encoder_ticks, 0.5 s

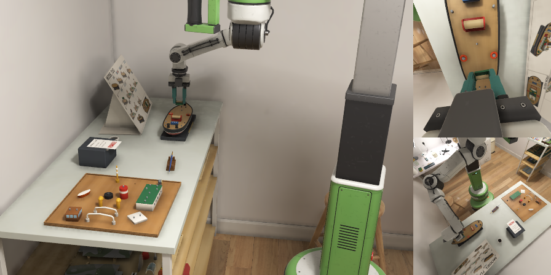R joints 79 83 -112 91 82 -68 -94, 752 -374 962, 0 1 -100, 95 32 0, 34. Torso joints 576. Base. Camera -148 1606 1692, 33 -86 -39, -93 -37 2
2947,2989,768,3079,2986,1278,976,34,576,0,0,2048

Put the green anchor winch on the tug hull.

2894,2956,795,2854,3036,1276,854,31,576,0,0,2048
